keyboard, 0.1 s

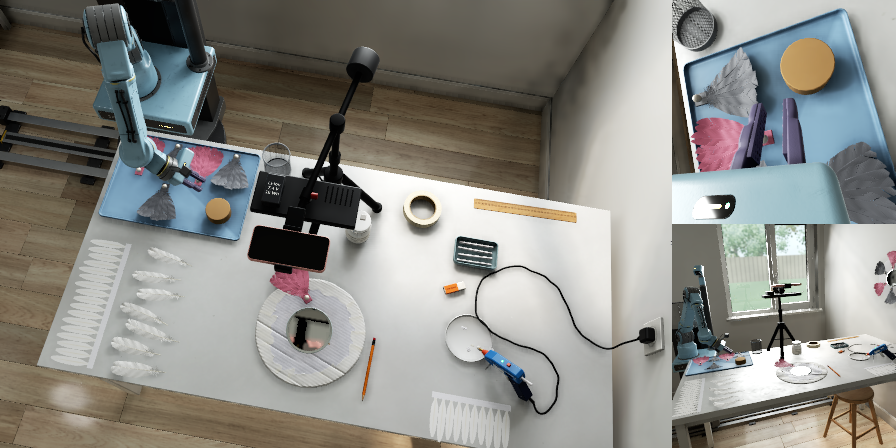R -334 1536 772, 73 66 -19, -26 0 -97, 20. Base. Camera 1617, 4 92 40, 100 -4 0

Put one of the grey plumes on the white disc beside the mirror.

> d9 f3 w21 q4
